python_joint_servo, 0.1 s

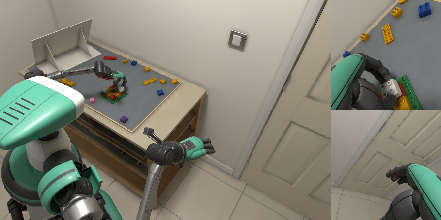R joints 135 92 -83 122 -96 79 -149, 469 -356 330, 27 0 -96, 96 1 27, 96, tips 15 -12 123, 21 106 124, 4 106 125, -13 107 122, -28 104 102. L joints 43 77 -29 111 55 -68 44, 544 390 64, 0 1 -100, -97 -23 0, 26, tips 15 -26 124, 24 -66 125, 7 -67 125, -10 -43 56, -22 -42 51. Torso joints 174. Base. Camera 100 -685 1071, 41 55 -73, 82 -57 2
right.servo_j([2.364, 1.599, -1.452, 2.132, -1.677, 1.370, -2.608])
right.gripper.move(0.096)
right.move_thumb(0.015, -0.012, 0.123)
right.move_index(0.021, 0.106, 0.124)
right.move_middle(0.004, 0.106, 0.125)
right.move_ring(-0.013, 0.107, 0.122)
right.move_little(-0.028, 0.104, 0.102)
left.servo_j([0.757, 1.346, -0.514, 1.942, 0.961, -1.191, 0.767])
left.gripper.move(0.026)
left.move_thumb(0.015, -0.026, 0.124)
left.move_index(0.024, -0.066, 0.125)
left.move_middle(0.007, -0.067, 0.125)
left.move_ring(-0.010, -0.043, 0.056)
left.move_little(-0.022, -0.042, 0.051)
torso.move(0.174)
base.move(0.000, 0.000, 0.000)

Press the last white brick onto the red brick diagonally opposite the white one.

left.servo_j([0.750, 1.342, -0.518, 1.941, 0.948, -1.188, 0.780])
left.gripper.move(0.011)
left.move_thumb(0.018, -0.051, 0.116)
left.move_index(0.022, -0.052, 0.121)
left.move_middle(0.006, -0.056, 0.121)
left.move_ring(-0.010, -0.044, 0.055)
left.move_little(-0.021, -0.041, 0.052)
